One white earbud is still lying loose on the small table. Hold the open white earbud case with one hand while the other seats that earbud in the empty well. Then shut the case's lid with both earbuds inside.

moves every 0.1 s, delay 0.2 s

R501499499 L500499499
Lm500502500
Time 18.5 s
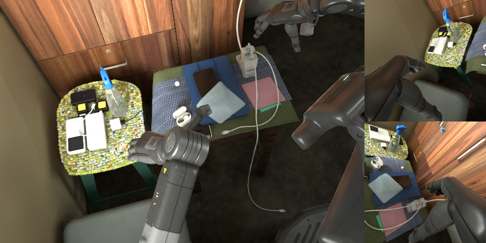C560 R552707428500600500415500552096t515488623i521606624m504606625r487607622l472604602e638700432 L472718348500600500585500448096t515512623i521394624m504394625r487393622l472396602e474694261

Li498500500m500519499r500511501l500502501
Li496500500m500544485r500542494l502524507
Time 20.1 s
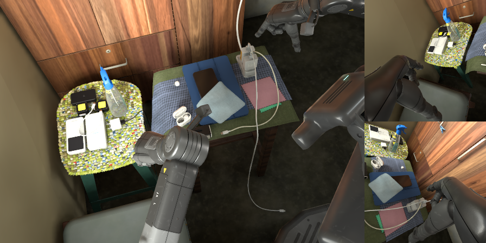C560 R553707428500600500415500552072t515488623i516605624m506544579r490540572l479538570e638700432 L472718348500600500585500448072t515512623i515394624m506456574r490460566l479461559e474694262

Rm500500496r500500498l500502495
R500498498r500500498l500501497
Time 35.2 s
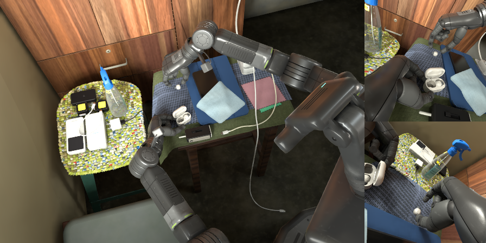C560 R478768439498600500402498481018t515524624i515570625m506544574r490540566l479539560e573733418 L479773403573553544555494417012t515472624i515434625m506455562r490457556l478458551e500749296

R501515499
hold
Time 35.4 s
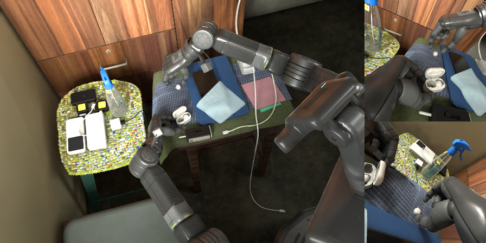C560 R478772439498600500402498482018t515524624i515570625m506544574r490540566l479539560e573735418 L479773403572553544555494417012t515472624i515434625m506455562r490457556l478458551e500749296

R500498499500500500500
hold
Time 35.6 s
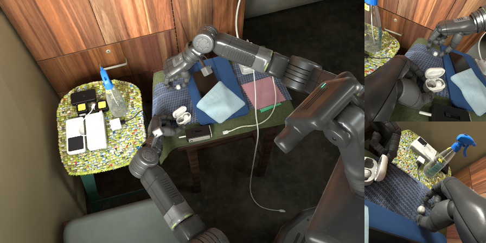C560 R478773439498600500402498482019t515524624i515570625m506544574r490540566l479539560e573735418 L479773403573553544555494417012t515472624i515434625m506455562r490457556l478458551e500749296

hold
hold
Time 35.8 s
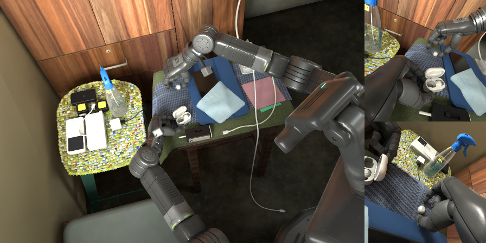C560 R478773439498600499402498482019t515524624i515570625m506544574r490540566l479539560e573735418 L479773403573553544555494417012t515472624i515434625m506455562r490457556l478458551e500749296

Rt499500500
hold
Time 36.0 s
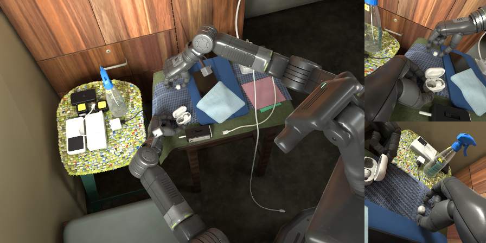C560 R478773439498600499402498482019t515524624i515570625m506544574r490540566l479539560e573735418 L479773403573553544555494417012t515472624i515434625m506455562r490457556l478458551e500749296

Rt499502500i500499500
Rt500505500i500495500
hold
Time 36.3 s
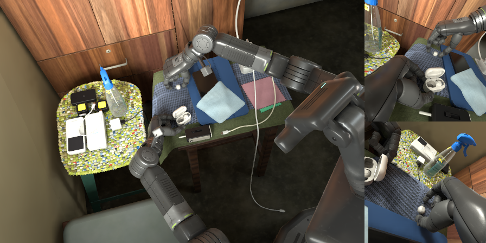C560 R478773439498600499402498482019t515524624i515570625m506544574r490540566l479539560e573735418 L479773403573553544555494417012t515472624i515434625m506455562r490457556l478458551e500749296

Rt500505500i500495500
Rt500505500i500495500
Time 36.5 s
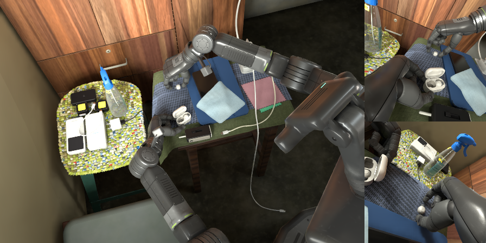C560 R478773439498600499402498482014t515527625i515567625m506544574r490540566l479539560e573735418 L479773403573553544555494417012t515472624i515434625m506455562r490457556l478458551e500749296

Ri500495500
Rt500505500i500495500
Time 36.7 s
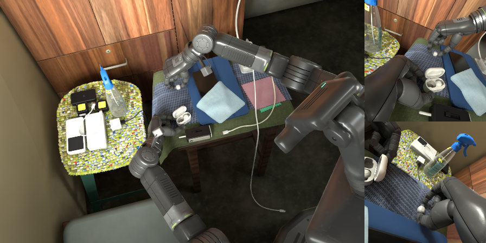C560 R478773439498600499402498482011t515528625i515565625m506544574r490540566l479539560e573735418 L479773403573553544555494417012t515472624i515434625m506455562r490457556l478458551e500749296

Rt500505499i500495499
Rt501510497i502490497m500500498r500500498l500500498
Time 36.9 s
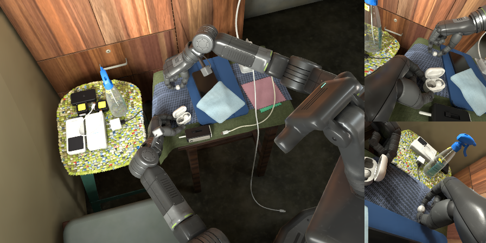C560 R478773439498600499402498482009t515529625i515563626m506544574r490540566l479539560e573735418 L479773403573553544555494417012t515472624i515434625m506455562r490457556l478458551e500749296

Rt501512497i502488497m500500497r500500497
Rm500500497l501500497
